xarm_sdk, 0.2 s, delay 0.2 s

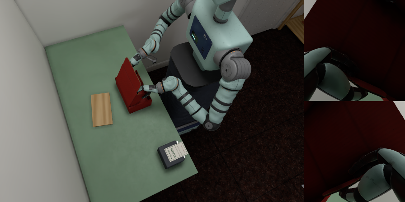R 429 -112 162, 59 0 -80, 73 42 54, 30, tips 13 19 104, 18 60 105, 3 62 105. L 416 81 163, 59 7 -81, -78 33 -54, 28, tips 11 -20 104, 18 -59 105, 4 -62 105. Base. Camera 607 571 1225, -21 -37 -91, -93 36 7
right.set_servo_cartesian([429.0, -112.0, 162.1, 146.2, 14.4, 110.4])
right.set_gripper_position(313)
right.move_thumb(13.4, 18.8, 104.1)
right.move_index(17.8, 60.5, 105.1)
right.move_middle(3.5, 61.8, 105.2)
left.set_servo_cartesian([415.7, 81.4, 162.6, -146.3, 14.0, -103.6])
left.set_gripper_position(290)
left.move_thumb(10.5, -20.3, 104.2)
left.move_index(17.7, -58.7, 104.6)
left.move_middle(4.3, -62.1, 105.3)
base.move(0.0, 0.0, 0.0)

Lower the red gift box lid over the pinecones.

right.set_servo_cartesian([408.7, -113.1, 133.3, 131.1, 17.8, 106.6])
right.set_gripper_position(276)
right.move_thumb(15.4, 19.9, 105.1)
right.move_index(17.9, 60.8, 105.2)
right.move_middle(2.9, 57.3, 104.7)
left.set_servo_cartesian([396.6, 81.0, 132.9, -131.4, 18.1, -99.6])
left.set_gripper_position(299)
left.move_thumb(12.6, -19.5, 104.5)
left.move_index(17.7, -59.8, 105.7)
left.move_middle(3.9, -59.4, 104.6)
base.move(0.0, -0.1, 0.0)
